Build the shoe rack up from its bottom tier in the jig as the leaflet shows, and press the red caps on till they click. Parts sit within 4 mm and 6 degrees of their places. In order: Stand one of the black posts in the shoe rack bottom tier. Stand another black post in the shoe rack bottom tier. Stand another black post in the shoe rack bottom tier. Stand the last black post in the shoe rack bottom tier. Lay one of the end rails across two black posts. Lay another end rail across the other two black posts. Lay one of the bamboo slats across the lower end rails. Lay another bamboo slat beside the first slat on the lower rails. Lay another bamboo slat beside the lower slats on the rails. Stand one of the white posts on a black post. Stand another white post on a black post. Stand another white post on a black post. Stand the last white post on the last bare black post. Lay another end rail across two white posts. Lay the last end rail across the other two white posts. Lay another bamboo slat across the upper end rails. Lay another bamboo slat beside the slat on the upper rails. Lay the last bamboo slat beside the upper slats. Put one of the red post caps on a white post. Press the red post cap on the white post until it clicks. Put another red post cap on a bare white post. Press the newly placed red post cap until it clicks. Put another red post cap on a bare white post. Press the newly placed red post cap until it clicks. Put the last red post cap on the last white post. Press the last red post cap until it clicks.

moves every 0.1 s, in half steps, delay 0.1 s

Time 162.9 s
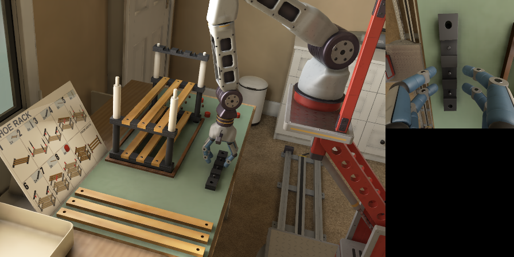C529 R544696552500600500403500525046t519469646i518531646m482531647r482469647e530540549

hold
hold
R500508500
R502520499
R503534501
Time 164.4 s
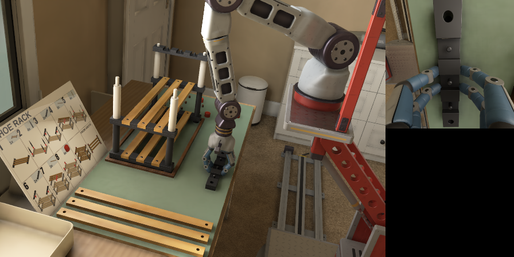C529 R544706552500600500403500525033t519476646i518524646m482524646r482476647e526551548

Rt500519493i500473489m500472489r500529488
hold
hold
hold
R499500503
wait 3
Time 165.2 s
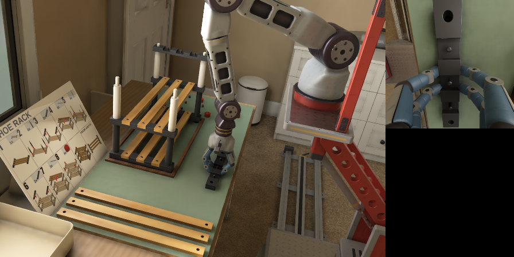C529 R544706553500600500403500525030t519477646i518523646m482523646r482477646e525551549

R500488500
R500474500
R500454500
R498438501500494500500
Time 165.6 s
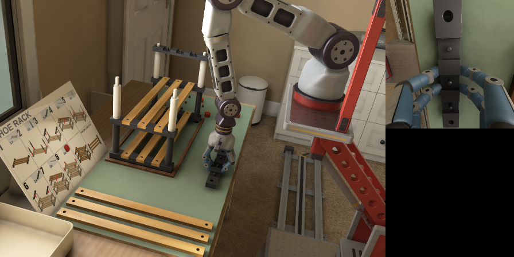C529 R544704553500600500403500525030t519477646i518523646m482523646r482477646e526548549

R495424503500486500500
R489420505500480500500
R485418507500474500500
R481418507500468500500
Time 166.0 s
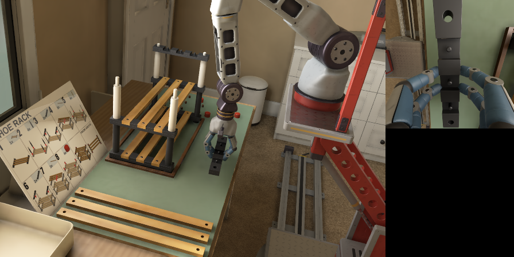C529 R543688553500600500401500516030t519477646i518523646m482523646r482477646e534532551

R478418510500466500500
R473420513500466500500
R468420516500464500500
R463422517500464500500
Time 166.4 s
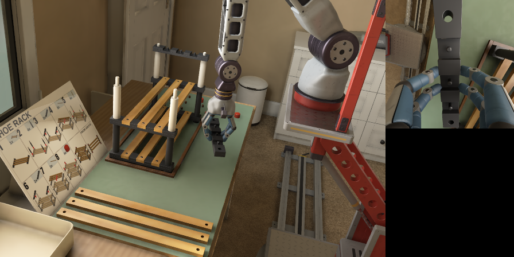C529 R538671555499600500400499492030t519477646i518523646m482523646r482477646e547514557

R459424517502464499500
R454428518502466499500
R450430518500466500500
R447434518500464500500
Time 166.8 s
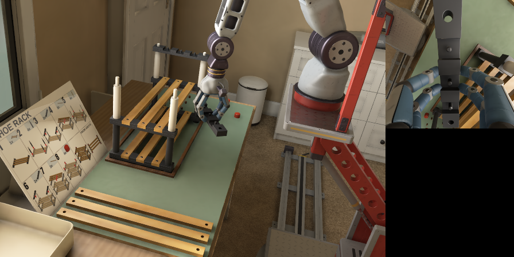C529 R529654559499600501406500465030t519477646i518523646m482523646r482477646e560503562

R443436515500464500500
R439438513500464500500
R437440510500466500500
R434444505500466500500
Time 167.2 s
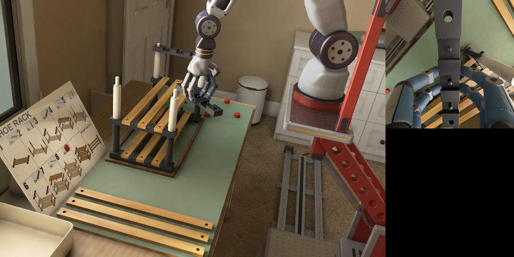C529 R517640563499600500419500442030t519477646i518523646m482523646r482477646e567497565

R431448500500464500500
R427450495500464500500
R428452487500464500500
R427456483500464500500
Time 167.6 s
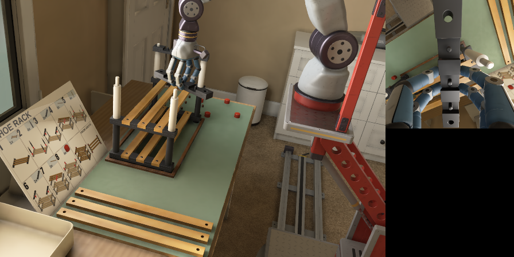C529 R503629563500600500437500423030t519477646i518523646m482523646r482477646e567497566

R427458476501466502500
R427462471501466502500
R424470468500468500500
R427482468500474500500
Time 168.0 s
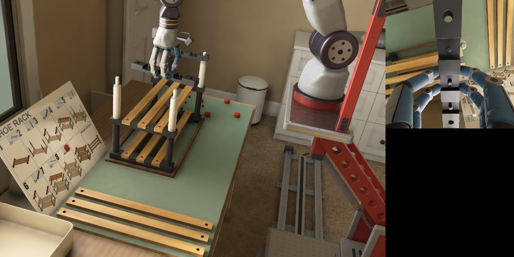C529 R487619558499600501459500409030t519477646i518523646m482523646r482477646e563500564

R445502474500482500500
R466520481500490500500
R485530491
R495524496
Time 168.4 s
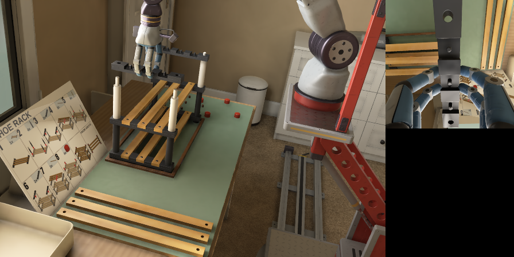C529 R475619552500600501473501404030t519477646i518523646m482523646r482477646e555507561

R500512500
R500504500
hold
hold
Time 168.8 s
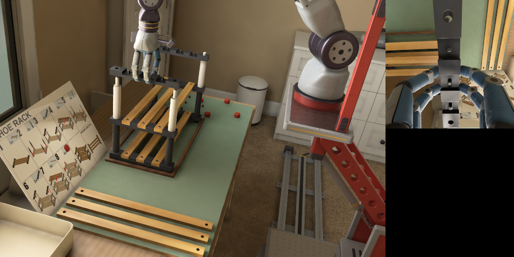C529 R475623552500600501473501404030t519477646i518523646m482523646r482477646e553508561

R501502502
R504506502501498502500
R506510501
R504510500
R500510500
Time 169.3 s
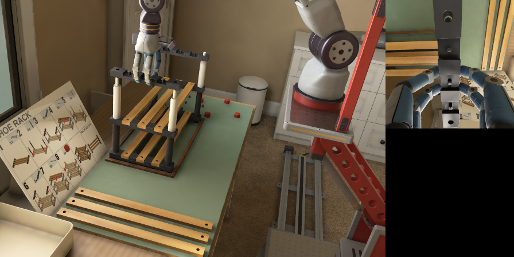C529 R475624552499600501474501403030t519477646i518523646m482523646r482477646e553508561

R500510500
R500510500
R500510500
R500510500
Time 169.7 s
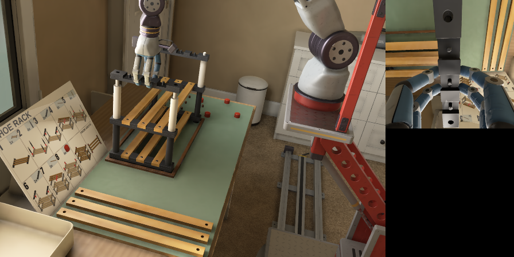C529 R475626552499600501474501403030t519477646i518523646m482523646r482477646e552509560

R500510500
R500510500
R500510500
R500510500
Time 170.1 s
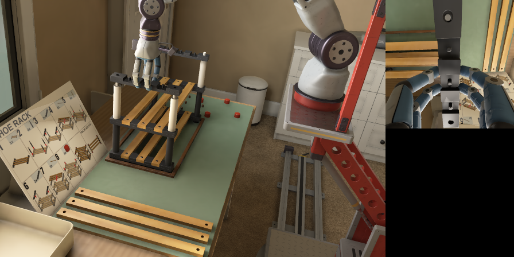C529 R475629552499600501474501403030t519477646i518523646m482523646r482477646e551510560

R500510500
R500510500
R501510502
R501510502
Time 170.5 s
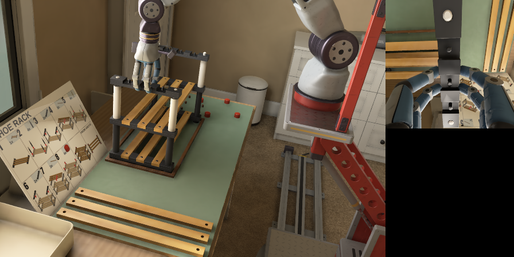C529 R475631552499600501474501403030t519477646i518523646m482523646r482477646e550511560

R500510500
R500508500
R502504499
hold
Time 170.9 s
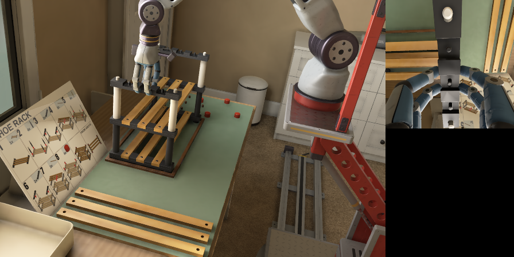C529 R475633552499600501474501403030t519477646i518523646m482523646r482477646e549512560

R500502500
hold
Rt500510496i500485495m500484495r500516495
Rt500501500i500498500m500498500r500502500
R500500500t500499500i500501500m500501500r500499500
hold
R500498500t500499500
Ri500501500m500501500r500499500
R500494500t500496500i500504500m500504500r500496500
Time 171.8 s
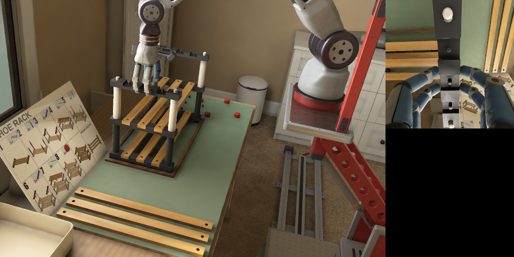C529 R475632552499600501474501403035t519475646i518525646m482525646r482475646e549512560

R500488500t500495500i500506500m500506500r500493500
R499472498i500504500r500495500
R500452496m500502500
R501444487
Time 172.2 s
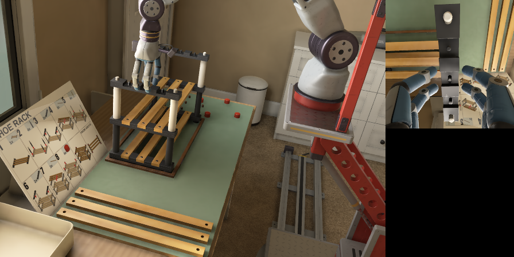C529 R475628552499600501474501403045t519470646i518530646m482531646r482469647e551510560

R501454468
R503480446t500502500i500497500m500497500r500503500
R508506424t500501500i500498500m500498500
R509528411t500507499i500489498m500489498r500511498
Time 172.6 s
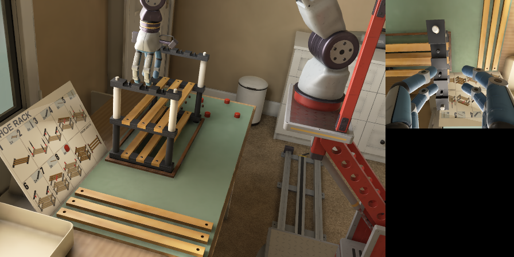C529 R476621544499600501474501404043t519470646i518529646m482530646r482470647e555507558

R509544406t500502500i500499500m500498500r500502500
R510554408t500503500i500496500m500496500r500504500
R511560410t500499501i500503501m500502501r500498501
R512566416
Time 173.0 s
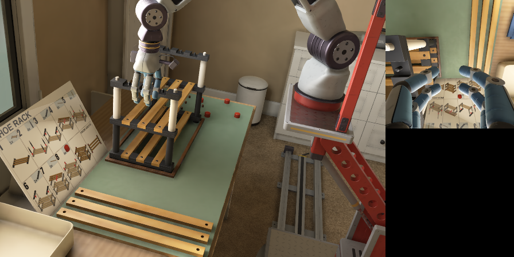C529 R478631524499600502474501403034t519474646i518524646m482524646r482476646e552512547

R511572421
R510578427m500501500
R510582431r500499500
R510588439
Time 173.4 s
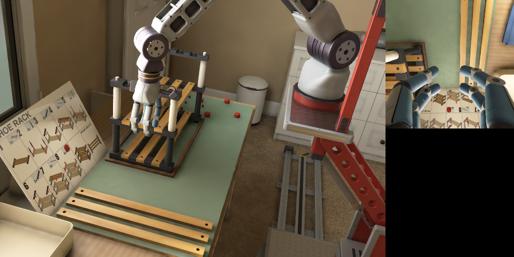C529 R480646507499600501474501403037t519473647i518526646m482526646r482474647e547521536

R506592446498498501500
R503596453497498499500
R504598462497498499500
R505602471
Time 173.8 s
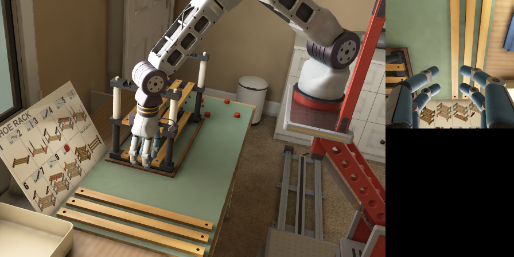C529 R482667495500600501475501403038t519473647i518526646m482526646r482474647e541535527

R503604479
R502600484
R503590491
R502570496
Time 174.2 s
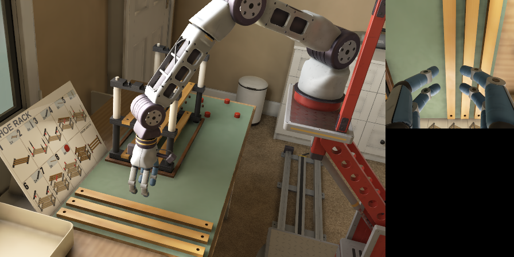C529 R482688491500600500475500403038t519473647i518526646m482526646r482474647e536552521

R500548500
R500526500
R500510500
hold
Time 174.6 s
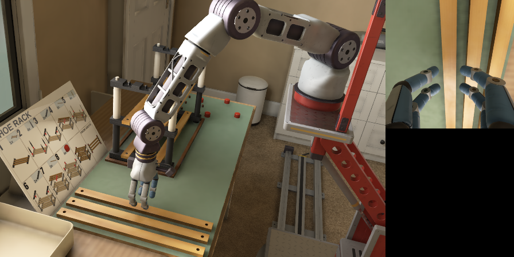C529 R482698491500600500475500403038t519473647i518526646m482526646r482474647e533561519

hold
R498508501
R498518501
R501530502
R501536502501502502500t500502500i500499500m500499500r500502500
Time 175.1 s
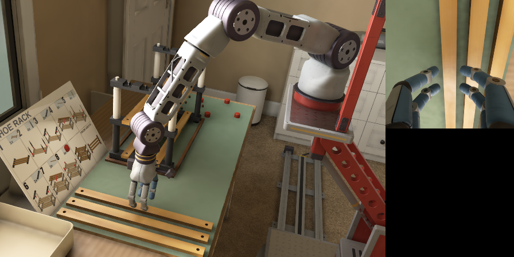C529 R482699491499600500475500403038t519473647i518526646m482526646r482474647e533562519

R500534500t500505500i500496500m500495500r500505500
R500522500t500505500
R500510500t500505500i500496500m500495500r500505500
R500502500t500505500i500496500m500495500r500505500
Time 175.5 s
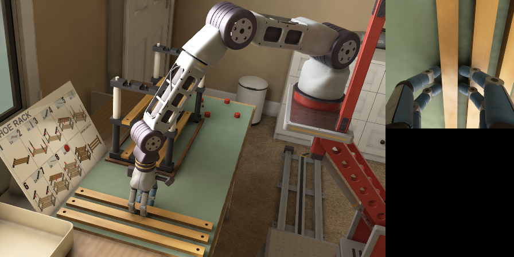C529 R482706491499600501474500403030t519477647i518524646m482523646r482477647e532568518

Rt500501500i500496500m500501500r500502500
Rt500502499i500499500m500498499r500502499
Rt500509497i500489497m500488496r500512496
Rt500516494i500480492m500478491r500522491
Rt500519492i500474488m500472488r500527488
